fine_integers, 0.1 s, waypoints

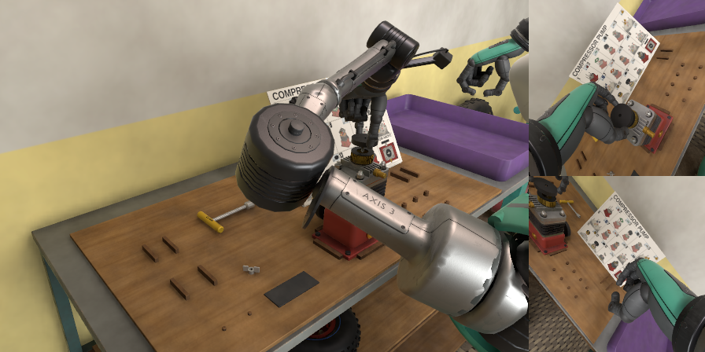R 418 -343 285, 0 1 -100, 93 38 1, 6, tips 17 32 106, 18 62 108, 6 44 74, -10 40 66, -21 39 59. L 475 -8 255, 0 1 -100, -86 51 0, 32, tips 15 -14 124, 15 -76 125, 6 -45 63, -10 -42 56, -22 -42 51. Base. Camera -26 659 578, 69 -56 -46, -63 -78 1
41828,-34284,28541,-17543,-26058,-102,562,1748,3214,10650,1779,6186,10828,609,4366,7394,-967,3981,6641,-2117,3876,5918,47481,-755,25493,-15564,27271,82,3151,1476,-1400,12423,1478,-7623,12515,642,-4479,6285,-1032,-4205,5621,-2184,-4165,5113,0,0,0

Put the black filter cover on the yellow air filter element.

41802,-34308,28508,-17553,-26040,-214,618,1755,3208,10651,1773,6140,10817,599,4386,7425,-974,4073,6545,-2097,3878,5923,47496,-795,25366,-15631,27217,29,1695,1623,-2605,12314,1611,-6400,12324,644,-4483,6280,-1054,-4226,5610,-2110,-4082,5165,-56,-66,3
